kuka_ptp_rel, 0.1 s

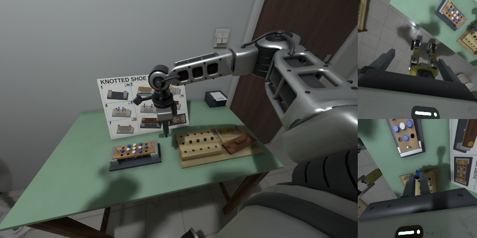R joints 109 42 -113 105 -79 77 -11, 437 -177 137, 0 -1 -100, 94 -35 0, 13. L joints 153 40 -110 107 -39 100 -117, 304 156 407, 0 0 -100, 0 -100 0, 110. Torso joints 387. Base. Head -31 39. Camera 113 -44 471, 67 -40 -63, -52 -86 0

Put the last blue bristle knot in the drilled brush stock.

R: PTP_REL {A1 -0.81, A2 -4.80, A3 1.14, A4 -2.97, A5 0.77, A6 0.09, A7 1.86}
R: GRIP(0.3)
L: PTP_REL {A1 -0.05, A2 0.02, A3 -0.03, A4 0.09, A5 -0.05, A6 -0.09, A7 0.01}
